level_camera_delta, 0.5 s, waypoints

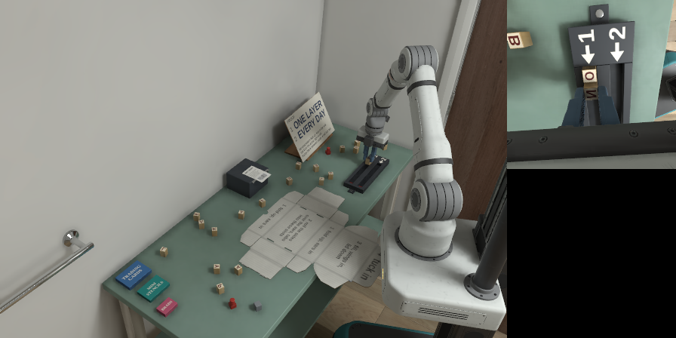R 465 1073 1546, 0 100 -1, 81 -1 -59, 17. Base. Camera 1123, 0 59 81, 100 -1 0

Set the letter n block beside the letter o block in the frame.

R501514502500500500483 B500500500
